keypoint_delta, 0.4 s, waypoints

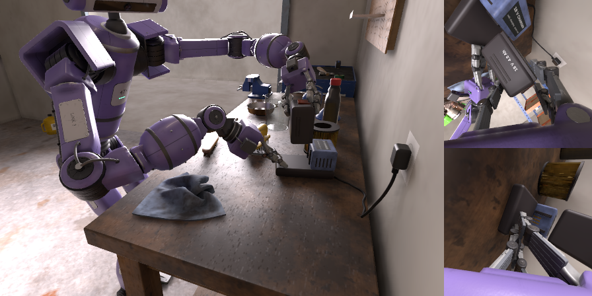R 167 376 728, 81 57 9, 57 -82 6, 0. L 224 220 770, -14 49 -86, 83 -41 -37, 65. Camera 424, -1 42 91, 100 2 0

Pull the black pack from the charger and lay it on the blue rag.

R500500500497503500502496501 L500499501493502502506496496
